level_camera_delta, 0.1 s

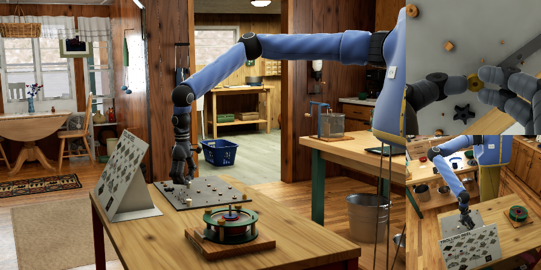R -86 499 1796, 3 100 -1, -49 1 -87, 11, tips 0 -17 158, 15 15 160, -15 16 160. Base. Camera 1396, 0 17 99, 100 3 0

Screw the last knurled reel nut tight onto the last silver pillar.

R516494463498458499489t500502499i500498499m500497499 B500500500
